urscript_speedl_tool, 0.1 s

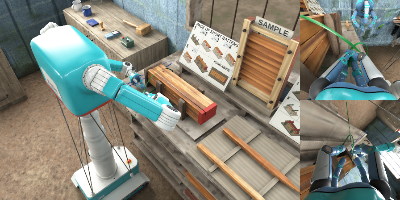R -84 1162 1145, -37 64 67, -32 -77 55, 36, tips 0 -24 123, 25 0 123, 0 25 123, -24 0 123. L -117 1197 1304, 55 11 -83, -55 -70 -46, 0, tips 0 5 125, 6 0 128, 0 -6 127, -6 0 127. Base. Camera 2093, -4 71 70, 100 6 0

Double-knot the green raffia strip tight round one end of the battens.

speedl(in_tool([0.075, -0.023, -0.023, 0.54, 0.03, 0.86]), a=5) # right
rq_move(182) # right
set_thumb([0.000, 0.000, 0.000]) # right
set_index([0.000, 0.000, 0.000]) # right
set_middle([0.000, 0.000, 0.000]) # right
set_ring([0.000, 0.000, 0.000]) # right
speedl(in_tool([0.000, 0.000, 0.000, 0.00, 0.00, 0.00]), a=5) # left
rq_move(255) # left
set_thumb([0.000, 0.000, 0.000]) # left
set_index([0.000, 0.000, 0.000]) # left
set_middle([0.000, 0.000, 0.000]) # left
set_ring([0.000, 0.000, 0.000]) # left
set_base([0.000, 0.000, 0.00])
